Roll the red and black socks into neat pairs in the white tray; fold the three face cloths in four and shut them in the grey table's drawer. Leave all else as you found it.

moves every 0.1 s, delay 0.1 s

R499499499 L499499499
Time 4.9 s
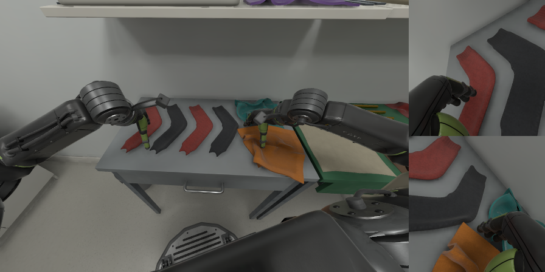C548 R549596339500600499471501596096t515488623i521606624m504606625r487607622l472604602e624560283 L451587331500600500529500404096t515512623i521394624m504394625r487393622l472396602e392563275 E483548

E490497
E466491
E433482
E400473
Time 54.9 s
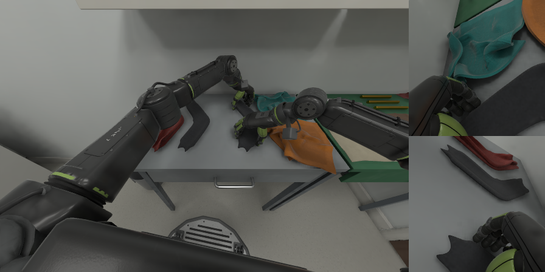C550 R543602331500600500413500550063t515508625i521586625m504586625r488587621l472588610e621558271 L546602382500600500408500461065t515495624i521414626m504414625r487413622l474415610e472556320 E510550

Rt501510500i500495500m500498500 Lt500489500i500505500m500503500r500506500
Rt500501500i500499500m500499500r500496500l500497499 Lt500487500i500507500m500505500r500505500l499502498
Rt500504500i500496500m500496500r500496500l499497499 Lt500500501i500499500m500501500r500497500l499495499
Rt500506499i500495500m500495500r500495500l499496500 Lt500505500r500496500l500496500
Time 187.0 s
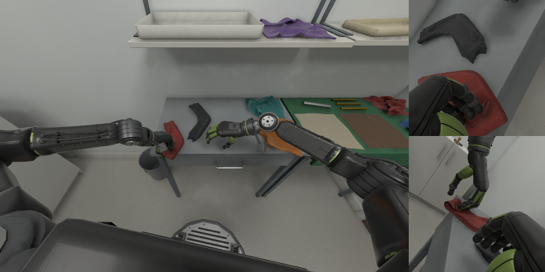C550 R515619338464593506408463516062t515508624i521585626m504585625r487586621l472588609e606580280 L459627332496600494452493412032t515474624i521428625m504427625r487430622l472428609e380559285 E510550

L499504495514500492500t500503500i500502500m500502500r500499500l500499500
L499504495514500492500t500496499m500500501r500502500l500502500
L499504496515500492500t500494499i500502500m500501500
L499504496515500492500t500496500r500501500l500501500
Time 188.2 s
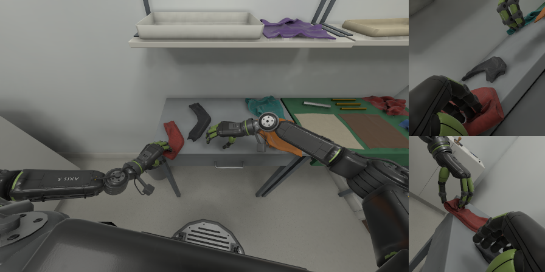C550 R515619338464593506408463516062t515508624i521585626m504585625r487586621l472588609e607580281 L459632331525584548460554426039t514480624i521425625m504425625r487426622l472424609e375565270 E510550

Lm499500500
L501500498500500499500t501502500r500499500l500499500
L500502498505500497500
L500504499511500494500t501500500i500501500m500501500l501500500
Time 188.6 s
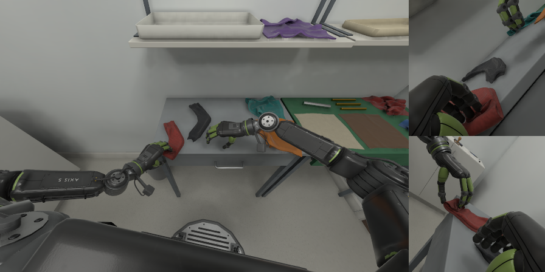C550 R515619338464593506408463516062t515508624i521585626m504585625r487586621l472588609e606580281 L459632331527581552461559429041t515481624i521425625m503425625r487425622l472423609e375566270 E510550

L501504499513501493500t500499500i500502500e504512504
L502503499513501493500t500497500i500504500m500504500r500503500l500503500e505512507
L502502500511501494500t500496500i500502500m501502500r500505500l500505500
L502501500509500495500t500496500i500504500m501505500l500504500
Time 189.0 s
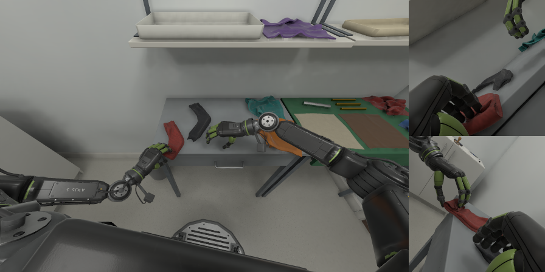C550 R515619338464593506408463516062t515508624i521585626m504585625r487586621l472588609e607580281 L460633332535569564467573440037t515478624i521427625m504427625r487428622l473426609e377570272 E510550

L502501500508500495500t500498500i500501500m500501500r500505500l500504500
L503500500508501495500t500495499i500503500m500503500l500503500
L502499500506501497500t500497500i500505500m500505500
L502498501503500499500t500496500r500503500l500504500
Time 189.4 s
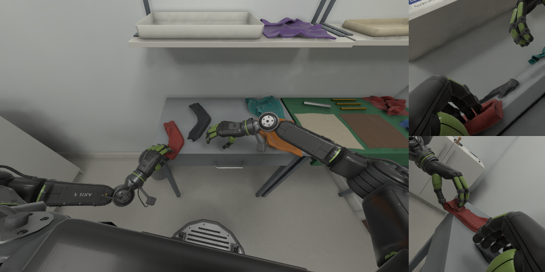C550 R515619338464593506408463516062t515508624i521585626m504585625r487586621l472588609e607580281 L460632333539559571472581448029t515474624i521430625m504430625r487432622l473430609e378574273 E510550

L502497501499500500500i500505500m500505500l500503500
L502497501497500502500t499496500i500505500m500506500r500504500l500504500
L501496501495500503500t499496500i500505500
L501495501494500503500t500498500i500502500m500501500r500505500l500504500
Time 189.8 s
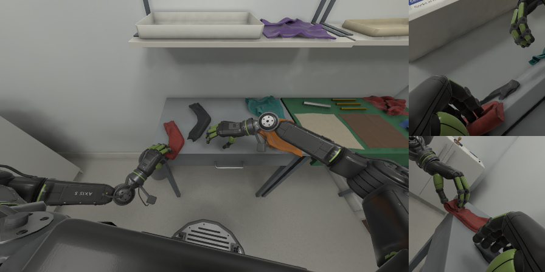C550 R515619338464593506408463516062t515508624i521585626m504585625r487586621l472588609e607580281 L460631334537563568470577444019t515470624i521436626m504436626r487437622l473435609e378573273 E510550

L502495501494500503500t501493499i500504499m500503499r500505500l500505500
L502496500495500504500t501489497i500506498m500504498r500505500l500505500
L502496500496500503500
L502496501496500502500t500493498i500505499m500503499
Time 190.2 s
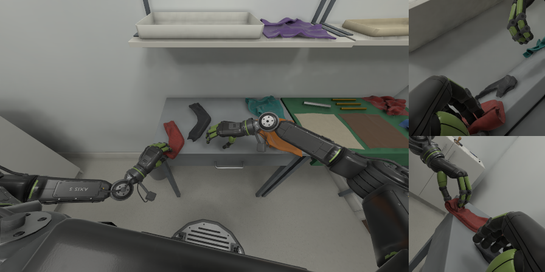C550 R515619338464593506408463516062t515508624i521585626m504585625r487586621l472588609e607580281 L461630334534569564467572439010t516463623i521438625m504438625r487442622l472440609e376570272 E510550

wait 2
Lt501495499i499505499m500503500r500501500l500501500
hold
Lt501494498m500504499r500502500l500502500
Li500506498
Lm500504499
Ll500501500
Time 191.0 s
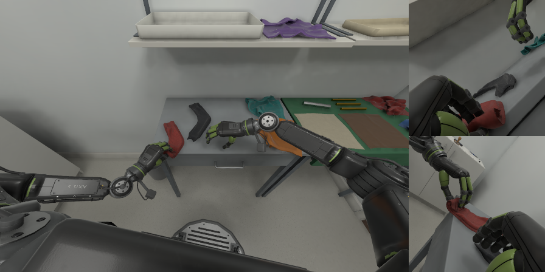C550 R515619338464593506408463516062t515508624i521585626m504585625r487586621l472588609e606580281 L461630334534571562466571438008t515462623i521440625m504439625r487444622l472443609e376569272 E510550

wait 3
L500498500494500503500
L500496501488500507500
L501494500486500508500
L502494500486500508500
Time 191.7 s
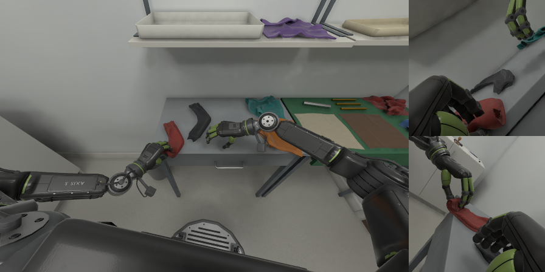C550 R515619338464593506408463516062t515508624i521585626m504585625r487586621l472588609e607580281 L461629334529579554462561430008t515462623i521440625m504440625r487444622l472443609e375565271 E510550

L502494501486500508500
L502494501486500508500
L501495500486499508500
L502495500485499508500
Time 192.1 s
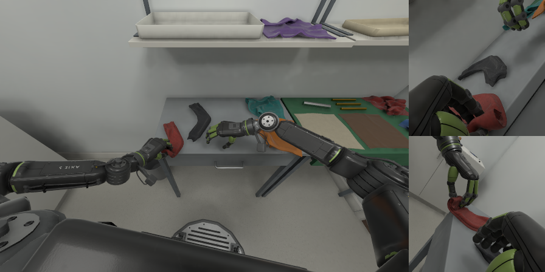C550 R515619338464593506408463516062t515508624i521585626m504585625r487586621l472588609e607580280 L461628334519591536456541420007t515462623i521440625m504440625r487444622l472443609e375562273 E510550

L502495501485500507500t501493498r500501500
L502494502485500507500
L502495502486499508500
L503495502486499508500e511494522
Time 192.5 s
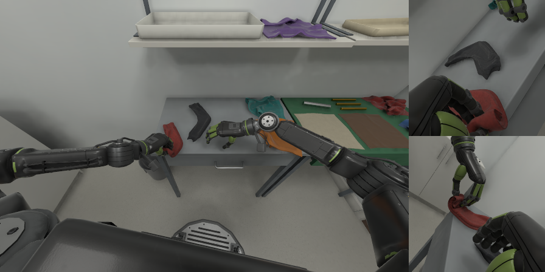C550 R515619338464593506408463516062t515508624i521585626m504585625r487586621l472588609e607580280 L461626335508598515453517413007t515462623i521440625m504440625r487445622l472443609e378560279 E510550

L504495502485498508500
L504494503485497508500
L504495504486497507500
L504495504486497507500
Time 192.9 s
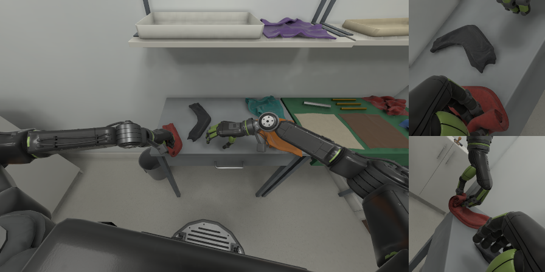C550 R515619338464593506408463516062t515508624i521585626m504585625r487586621l472588609e606580280 L462624335496600494455493411007t515462623i521440625m504440625r487445622l472443609e383558289 E510550

L504495504485497507500
L504496505486497507500
L504497505486497506500
L504498505486496506500
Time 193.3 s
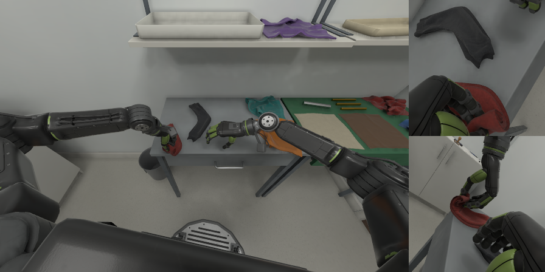C550 R515619338464593506408463516062t515508624i521585626m504585625r487586621l472588609e606580280 L463623337487594470462467414007t515462623i521441624m504441625r487445622l472443609e391557299 E510550

L503499505486495506500
L503499505486494506500
L503499505486494505500
L503499505486494505500e520497516
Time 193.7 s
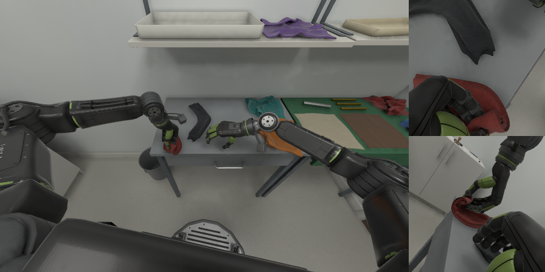C550 R515619338464593506408463516062t515508624i521585626m504585625r487586621l472588609e607580280 L464623339482586451471448419007t515462623i521441624m504441625r487445622l472443609e399556306 E510550

L502499506487493505500
L502499506487493504500
L502500507487494503500
L502500508489495503500
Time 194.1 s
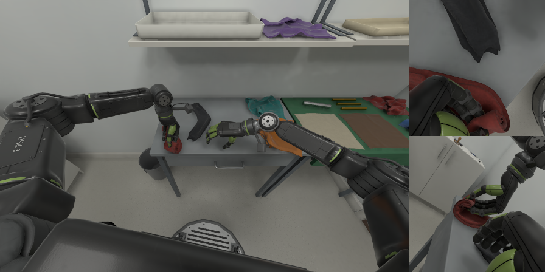C550 R515619338464593506408463516062t515508624i521585626m504585625r487586621l472588609e606580280 L465622341483572433482431430007t515462623i521441624m504441625r487445622l472443609e407556312 E510550

L503502509492497502500
L503503508495499501500
L501502504498500501500
L500500500
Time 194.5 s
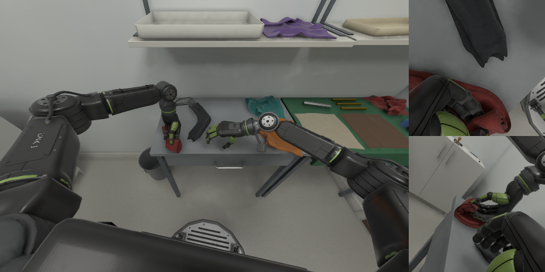C550 R515619338464593506408463516062t515508624i521585626m504585625r487586621l472588609e606580280 L466623344484564425487423437007t515462623i521441624m504441625r487445622l472443609e413558315 E510550

hold
hold
L500500502500497500500
L500502504500494500500
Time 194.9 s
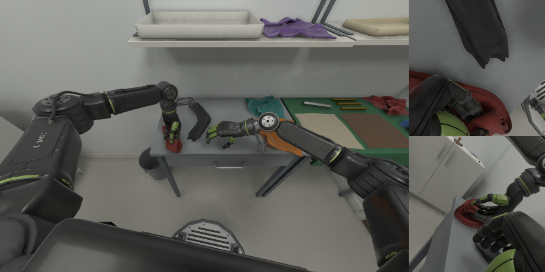C550 R515619338464593506408463516062t515508624i521585626m504585625r487586621l472588609e607580280 L465623344484564425487423437007t515462623i521441624m504441625r487445622l472443609e413558315 E510550

L500502504500493500500
L500501504500493500500t501493498
L500500502
hold
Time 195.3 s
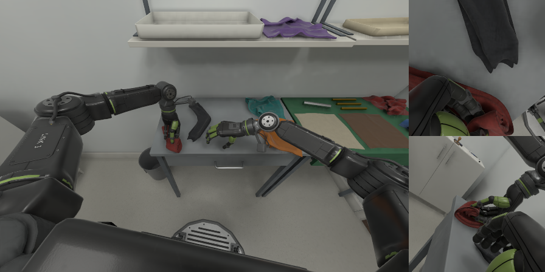C550 R515619338464593506408463516062t515508624i521585626m504585625r487586621l472588609e607580280 L466624346492564424493423436006t515462623i521441624m504441625r487445622l472443609e413559315 E510550

Li500505499m500503499
Ll500501500
hold
L500499499501500500500
L500499501504500500500t501495498i499503499m501502499r500499500l500499500
L501499503508500499500t500501500i499500500m500499500r500496500l500495500
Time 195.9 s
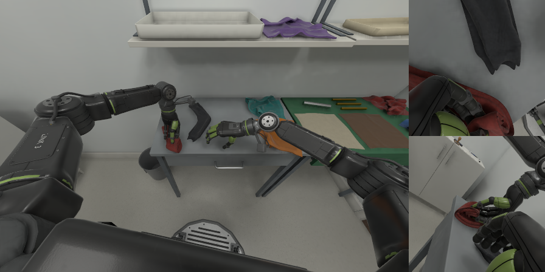C550 R515619338464593506408463516062t515508624i521585626m504585625r487586621l472588609e606580280 L466625347492566425493425435006t515463623i521441625m504441625r487445622l472444609e413559315 E510550

L501499503512500499500t500504501i500498500m500498500r500494500l500493500
L500498502514499499500t500505501i500497500m500497500r500494500l500493500
L500498500515500498500t500505501i500497500m500497500
L500498500516500498500t500505500i500497500r500497500l500497500e483494490
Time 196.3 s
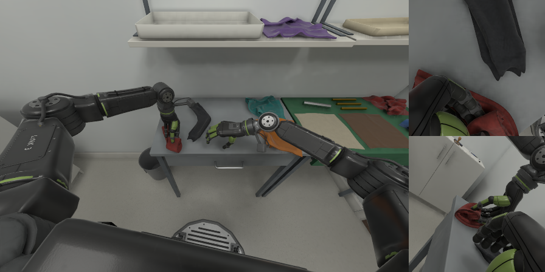C550 R515619338464593506408463516062t515508624i521585626m504585625r487586621l472588609e606580280 L466625349494579439492439421015t515468624i521438625m504438625r487439621l472436609e407557312 E510550

L500497500515500499500t500502500
L500497499515500499500t500502500i500498500m500498500r500497500l500498500
L500498499515500498500
L500498499515500498500t500503500i500497500m500497500r500496500l500497500
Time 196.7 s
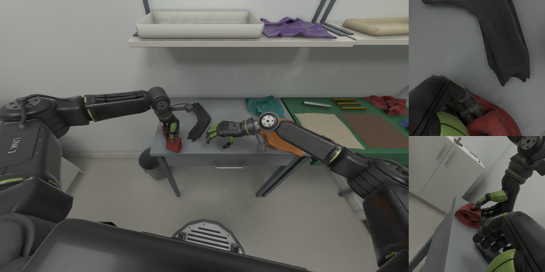C550 R515619338464593506408463516062t515508624i521585626m504585625r487586621l472588609e606580280 L466625350496591459491459409020t515471624i521436625m504436625r487436622l472434609e400556307 E510550

L500498500515500499500
L501498500514500499500
L501498499508500499500
hold
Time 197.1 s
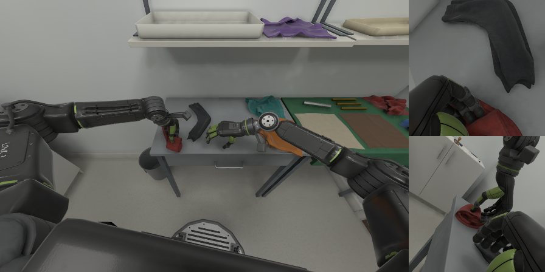C550 R515619338464593506408463516062t515508624i521585626m504585625r487586621l472588609e607580280 L466624351497597477490477403025t514473624i521433625m504434625r487433622l472431609e396556304 E510550

hold
L501498498507501499500m500499500l500499500
L502497497513502499500t501501500i500499500r500499500
L502496496516502498500m500499500
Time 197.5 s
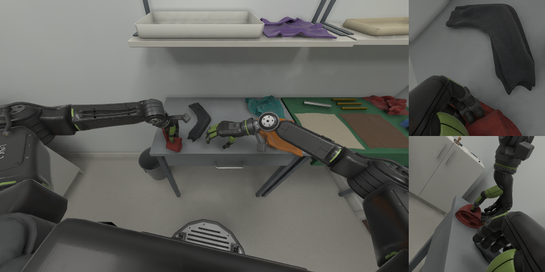C550 R515619338464593506408463516062t515508624i521585626m504585625r487586621l472588609e606580280 L466624351498599486489486402025t515473624i521433625m504433625r487432622l472431609e394557302 E510550

L503495496516502498500m500499500l500498500
L503496496515502498500t500501500e492504492
L503496496515503498500t500502500i500498500m500498500r500499500e493504492
L502497496516502498500e493506492
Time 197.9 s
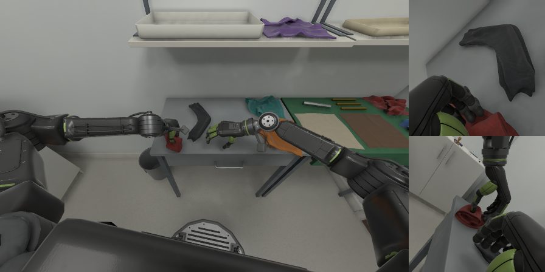C550 R515619338464593506408463516062t515508624i521585626m504585625r487586621l472588609e606580280 L467623350501600509485509402028t515475624i521432625m504432625r487432622l472429609e391560299 E510550

L501497495516502498500t500499500m501500500r500503500l500503500
L500497495513501498500t500494499i500502500m500502500r500506500l500506500
L499497495511501498500t500496500i500503500m500504500r500503500l501503500
L499498495510500498500i500504500
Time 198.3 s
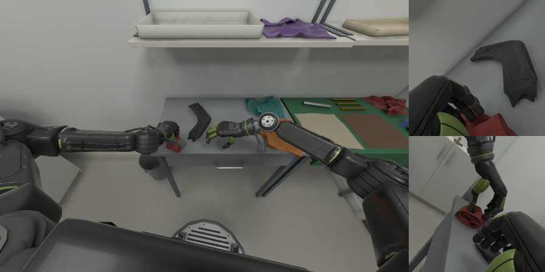C550 R515619338464593506408463516062t515508624i521585626m504585625r487586621l472588609e607580280 L468622349505595531484531406023t515471624i521433625m504434625r487435622l472433609e388563295 E510550

L498499495509500499500i500499500m500501500r500502500l500502500
L499499494509500499500t500495499i500502500m500501500r500503500l500503500
L499499494510500498500t500496500i500503500m500505500r500504500l500504500
L499500494511500498500
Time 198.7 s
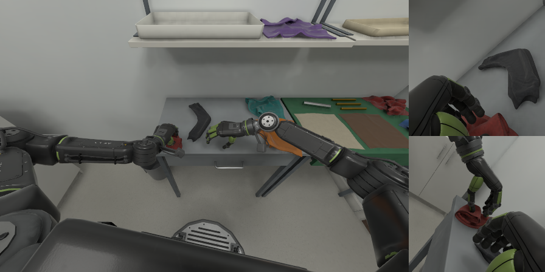C550 R515619338464593506408463516062t515508624i521585626m504585625r487586621l472588609e606580280 L467621348508589544485545412017t515468624i521436625m504437625r487438622l473436609e387566292 E510550

L498500495509500499500t500498500i500504500m500505500r500503500l500503500
L499500497500500500500t500498500i500504500
L500499500491500502500t500497500m500502500
L500498501486500503500t500501500i500499500m500501500r500504500l500504500
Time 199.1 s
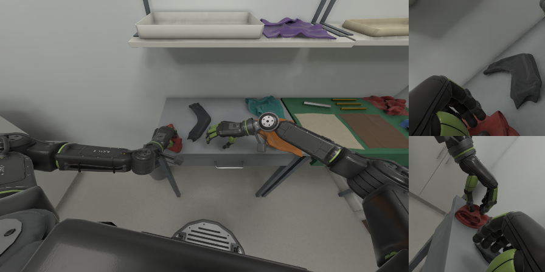C550 R515619338464593506408463516062t515508624i521585626m504585625r487586621l472588609e607580280 L466622347507590544485544412011t515466624i521440625m504441625r487441622l472439609e386567292 E510550

L500499501484500503500t500496499i500501500m500502500r500504500l500504500
L501499502484500502500t500492498i500504499m500503499r500504500l500504500e504484509
L501499501485500502500t501489497i500506499m500503499
L501499501485500503500m500503499
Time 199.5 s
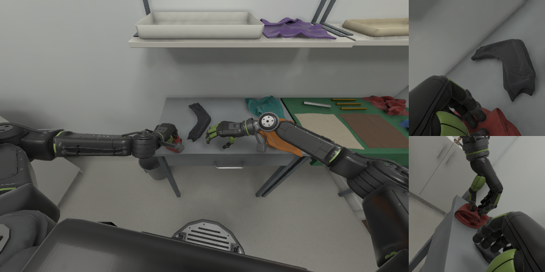C550 R515619338464593506408463516062t515508624i521585626m504585625r487586621l472588609e606580280 L466623347504598522484522404001t516459622i521443624m504443625r487445622l472443609e388561295 E510550

L501499501484500503500i500503499r500502500l500501500
L501499502484500503500t500498499l500502500
L501499502484500503500m500501500
L501500501484500503500t500499500
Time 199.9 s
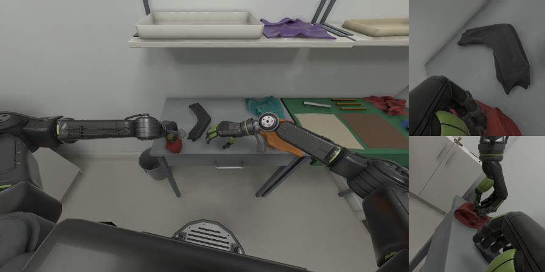C550 R515619338464593506408463516062t515508624i521585626m504585625r487586621l472588609e606580280 L466623347498600495483495402000t516456621i521444624m504445624r487447622l472445609e391557299 E510550

L500500501485500502500
L501500502485500502500t500502501i500500501m500499500r500499500l500498500
L501500502484500503500t499506502i500498501m500496501r500495500l500495500
L500500501484500503500t499509503i500496501m500495501r500493500l500494500
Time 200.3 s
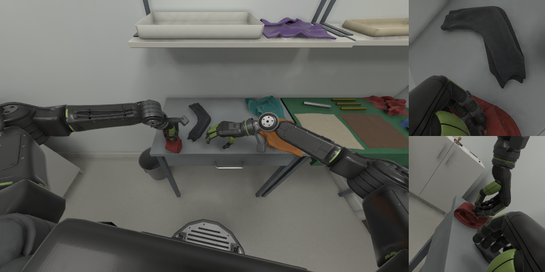C550 R515619338464593506408463516062t515508624i521585626m504585625r487586621l472588609e607580280 L466623347495596472484471406001t515459623i521443625m504443625r487444622l472442609e396555304 E510550

L500500501485500503500t499510502i500495501m500494501r500492500l500493500
L501500500485500503500t500507501l500495500
L501500500486500502500t500506500i500495500m500495500r500495500l500494500e514497511
L500500499489500502500
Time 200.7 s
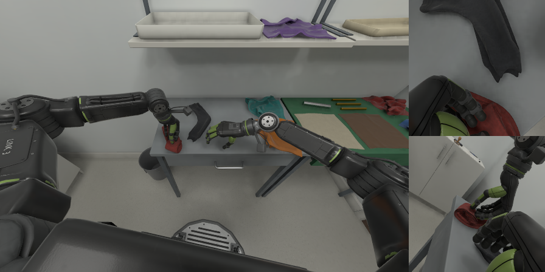C550 R515619338464593506408463516062t515508624i521585626m504585625r487586621l472588609e606580280 L466623347492588453485453413014t515468624i521439625m504438625r487438622l472436609e401554308 E510550

L500500498493500502500t500505500i500495500m500495500r500496500l500495500
L499500496499500500500
L499499494505500499500t500505500i500495500m500495500r500495500l500496500
L499498491509500499500i500496500m500497500
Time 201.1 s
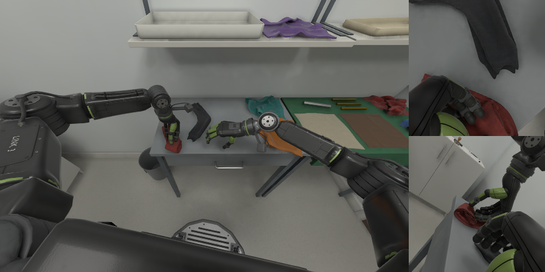C550 R515619338464593506408463516062t515508624i521585626m504585625r487586621l472588609e607580280 L466623346491588452485452414026t515473624i521433625m504433625r487432621l472430609e401554308 E510550

L500499489510501498500t500505500i500494500m500495500r500495500l500496500
L501499488510501498500i500495500
L501499488509501498500t500505500i500493500m500495500r500496500l500495500
L500500488509501498500
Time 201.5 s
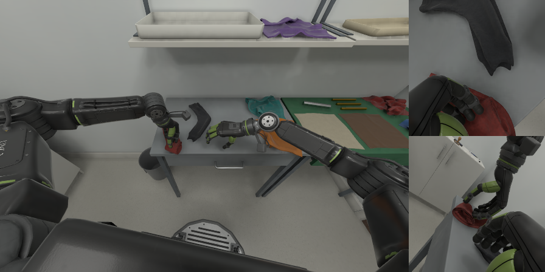C550 R515619338464593506408463516062t515508624i521585626m504585625r487586621l472588609e607580280 L466623342493593464483464408035t515477624i521427625m504428625r487428621l472426609e396554304 E510550

L500500488509501499500t500504500i500494500m500495500r500496500l500495500
L500500488508501499500
L500500488508501498500t501503500i500496500m500496500r500496500l500497500
L500501488510500498500m500497500
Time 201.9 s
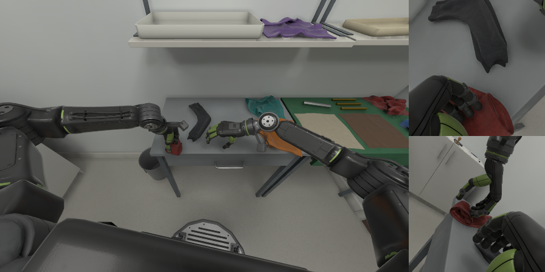C550 R515619338464593506408463516062t515508624i521585626m504585625r487586621l472588609e606580280 L466624337495598479481478404045t515482624i521421625m504423625r487424622l472421609e392555300 E510550

L500502489513500498500
L500503492514501497500i500501500
L500503495515500497500e493506491
L500503496515500497500i500502500
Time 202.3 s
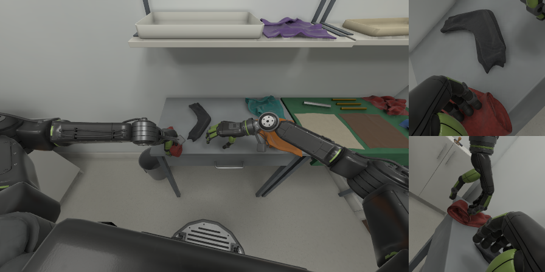C550 R515619338464593506408463516062t515508624i521585626m504585625r487586621l472588609e607580280 L466625336499600498480498402047t515483624i521420625m504421625r487422621l472421609e388558295 E510550

L500503497515500497500t500501500
L499504497515500497500
L499504496516500497500t500502500r500499500l500498500
L500504496516500497500m501500501
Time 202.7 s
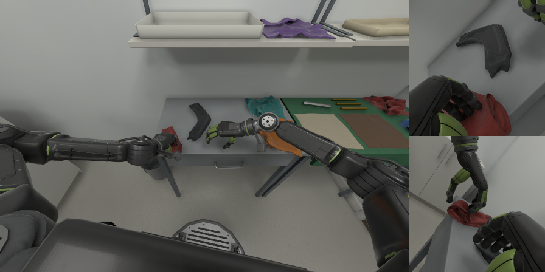C550 R515619338464593506408463516062t515508624i521585626m504585625r487586621l472588609e606580280 L466627335504598520480521404047t515483624i521421625m504421625r487422621l472420609e385563291 E510550

L500504497516500497500t500503500i500499500m501498501r500497500l501497500
L500504497516500497500
L500504497515501497500t500504500i500496500m500496500r500496500l500497500
L500505498515501497500i500497500m500496500
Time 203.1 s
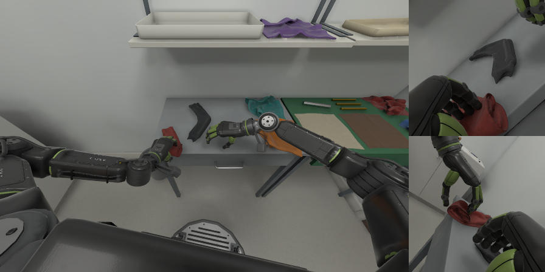C550 R515619338464593506408463516062t515508624i521585626m504585625r487586621l472588609e606580280 L466629335508590542482543412052t515486624i521420625m505419626r487419621l473417609e385570288 E510550

L500505498515500497500i500498500e503513499
L501503498510500498500
Lm499499499
hold
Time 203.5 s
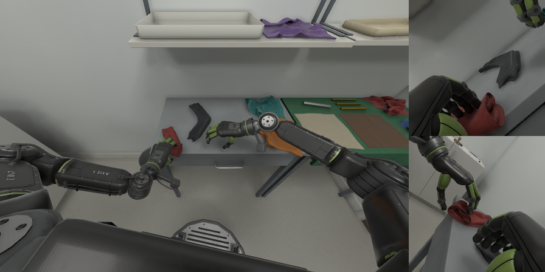C550 R515619338464593506408463516062t515508624i521585626m504585625r487586621l472588609e606580280 L466630335511583555483556419057t515488624i521418625m504416625r487417621l472416609e386573288 E510550

Lm499501500
hold
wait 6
L500499501503500499500t500498500i500503500m500503500r500502500l500502500
L501499502506500499500t500495500i500502500m500501500r500506500l500505500
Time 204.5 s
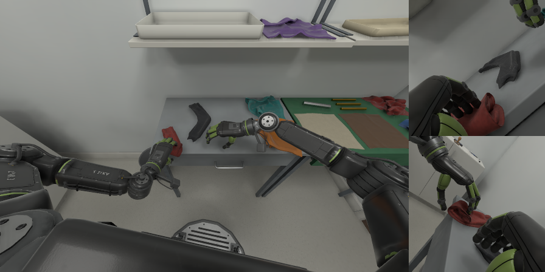C550 R515619338464593506408463516062t515508624i521585626m504585625r487586621l472588609e606580280 L466630335512582556483557420055t515488624i521418625m504418625r487417621l472416609e386574288 E510550

L501500501507500499500i500504500m500505500r500504500l500504500
L501499501507500499500t500496500i500502500m500501500r500505500l500505500
L501499501504500499500t500497500i500504500m500505500l500502500
L501498501i500502500m500501500r500504500l500504500
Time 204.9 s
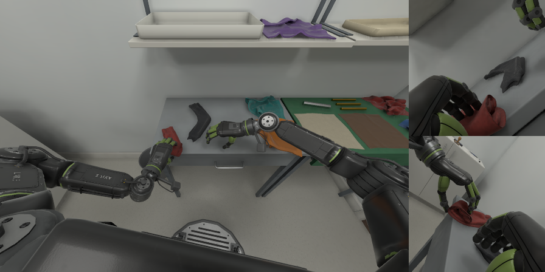C550 R515619338464593506408463516062t515508624i521585626m504585625r487586621l472588609e606580280 L466630337513577563484564425047t515483624i521422625m504421626r487423622l472422609e387576288 E510550

L501496502498500500500t500493500i500504500m500502500r500504500
L501495502495500501500t500496500i500505500m500505500r500504500l500504500
L501495501493500502500t500496500
L501495501493500502500t500497500i500505500m500505500r500504500l500504500
